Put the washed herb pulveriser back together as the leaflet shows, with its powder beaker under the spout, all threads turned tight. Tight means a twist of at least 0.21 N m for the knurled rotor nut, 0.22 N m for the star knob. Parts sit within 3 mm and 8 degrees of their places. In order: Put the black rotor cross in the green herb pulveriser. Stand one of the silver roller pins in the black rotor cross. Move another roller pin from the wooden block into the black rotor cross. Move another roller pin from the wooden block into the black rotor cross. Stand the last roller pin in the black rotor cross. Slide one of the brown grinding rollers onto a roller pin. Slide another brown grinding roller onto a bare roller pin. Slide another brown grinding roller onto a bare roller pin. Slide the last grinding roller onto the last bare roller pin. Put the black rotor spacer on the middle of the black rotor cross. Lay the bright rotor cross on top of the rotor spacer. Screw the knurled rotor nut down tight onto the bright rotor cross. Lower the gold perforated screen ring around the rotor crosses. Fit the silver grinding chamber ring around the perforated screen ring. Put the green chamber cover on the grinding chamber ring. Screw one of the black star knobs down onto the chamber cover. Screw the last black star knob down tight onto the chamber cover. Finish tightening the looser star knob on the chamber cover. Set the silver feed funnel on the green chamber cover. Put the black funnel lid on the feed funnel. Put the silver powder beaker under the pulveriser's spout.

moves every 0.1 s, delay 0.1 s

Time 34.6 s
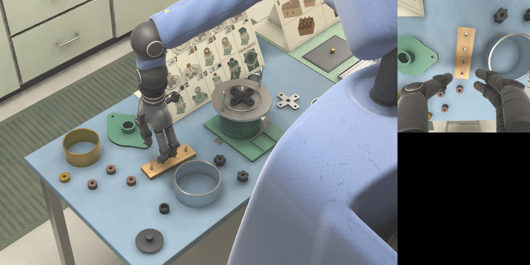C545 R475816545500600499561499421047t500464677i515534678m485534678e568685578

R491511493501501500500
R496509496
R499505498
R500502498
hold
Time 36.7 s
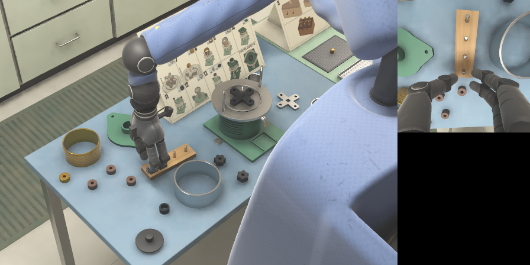C545 R471825543500600500559500419026t500476676i515525678m485524677e562692576

R500504499t500500501i500499500m500499500
R499504499t500496502i500501501m500501501
R499503498
R500503498
R500504499t500499500
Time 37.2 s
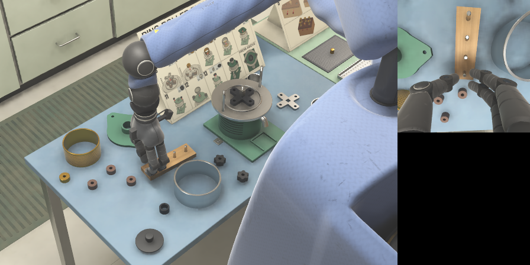C545 R471828544500600500559500419021t500478676i515522678m485521678e562694575

R500504499
hold
hold
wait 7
R500499499t500505500i500495500m500495500
hold
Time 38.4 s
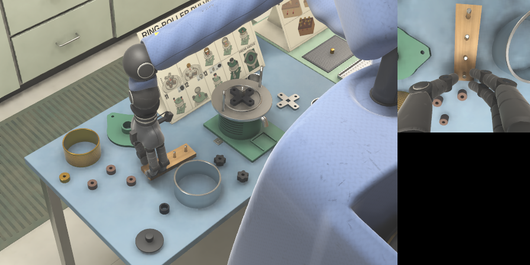C545 R471830544500600500559500419022t500477677i515522678m485521678e562695575

Rt500505500i500495500m500495500
Rt500505500i500495500m500495500
Rt500505500i500495500m500495500
Rt500505500i500495500m500495500
Rt500505500i500495500m500495500
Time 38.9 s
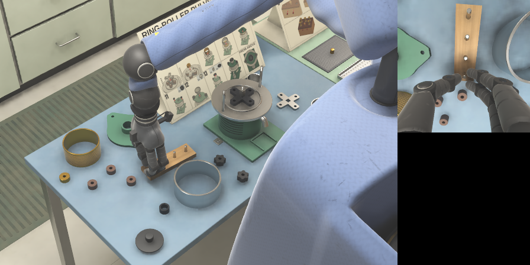C545 R471830544500600500559500419009t500484677i515516678m485515678e562695575

Rt500505500i500495500m500495500
Rt500502500i500498500m500495500
Rt500502499i500498499m500499499
Rt500504497i500495497m500498498
R500499499t500506497i500494497m500498498
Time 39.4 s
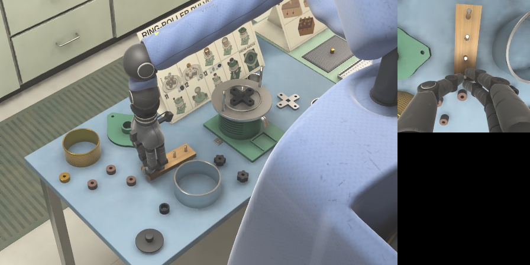C545 R471830544500600500559500419000t500489677i515512679m485508678e562695575

Ri500493498m500497499
hold
R500496499i500493498
R500493499i500493497
R501487500t500505498
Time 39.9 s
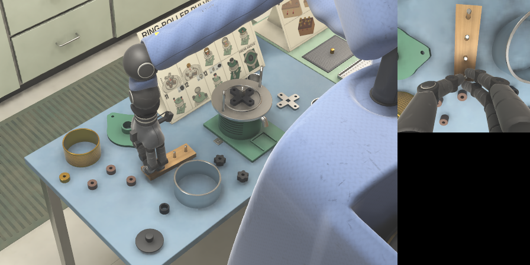C545 R471829544500600500559500419000t500490676i515511679m485506676e562695575

R504479501
R511471506
R520467512500499500500
R528464519500498500500e535473513
R533462522500498500500e539471512
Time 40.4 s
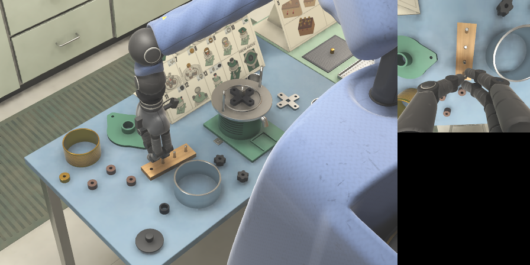C545 R475819546500600500559500419000t500490676i515511678m485505676e569688579

R536460524499498499500e543472512
R537460525499497499500e545472510
R538462524500497499500
R536459525500498499500
R538463525500498499500
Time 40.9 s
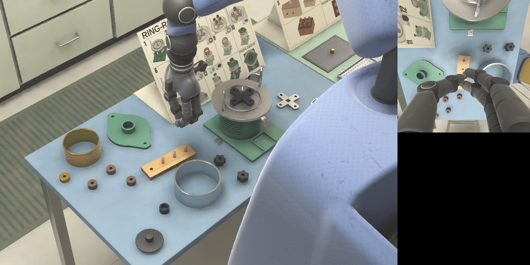C545 R496796561499600500563501422000t500490676i515511678m485505676e594671584

R539462526500497499500
R541467527500497499500e549480499
R544476529500498499500e548485497
R543492529500498499500e543488496
R539511526e532491496
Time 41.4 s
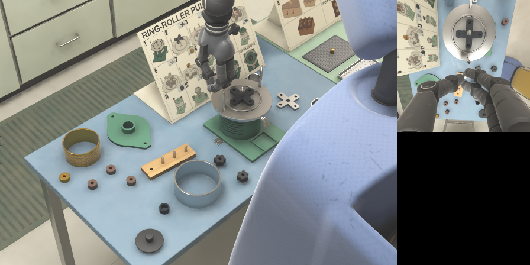C545 R518779576499600500566501425000t500490676i515511678m485505676e621660585

R529526519500499499500e519503498
R516532511
R507529504
R503521500
R501513498e501517501
